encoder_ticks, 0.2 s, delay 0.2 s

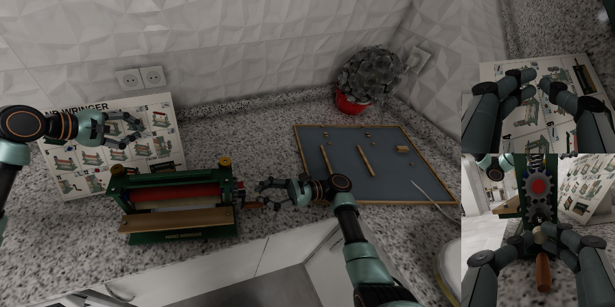R joints 12 11 74 100 -98 -3, 459 -88 96, -9 100 0, 100 9 -2, 7, tips 0 -13 145, 12 11 146, -12 12 147. L joints 18 44 111 75 -74 -1, 573 268 246, 55 -58 -60, -68 11 -73, 3, tips 0 10 145, 12 -10 147, -12 -9 146. Torso joints 798. Base. Head 0 49. Camera 132 1 657, 66 0 -75, 0 -100 0
2188,2174,2887,3190,928,2019,7,0,-13,145,12,11,146,-12,12,147,2250,2551,3309,2907,1208,2033,3,0,10,145,12,-10,147,-12,-9,146,798,0,0,2048,2048,2602

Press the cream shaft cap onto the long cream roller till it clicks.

2188,2174,2887,3190,927,2019,0,0,4,137,12,-2,140,-12,-4,140,2206,2611,3077,3260,1127,1920,3,0,10,145,12,-10,146,-12,-10,146,798,0,0,2048,2047,2602
